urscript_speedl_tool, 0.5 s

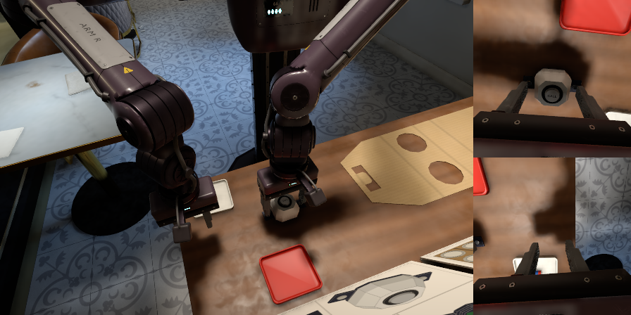R -127 482 248, 0 100 0, -95 0 -31, 42. L 63 513 310, 0 100 0, -95 0 -31, 78. Base. Camera 544, -7 75 66, 100 9 0

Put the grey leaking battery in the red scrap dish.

speedl(in_tool([0.001, 0.000, 0.000, 0.00, 0.00, 0.00]), a=5) # right
rq_move(158) # right
speedl(in_tool([0.001, 0.001, 0.015, 0.00, 0.00, 0.00]), a=5) # left
rq_move(167) # left
set_base([0.000, 0.000, 0.000])
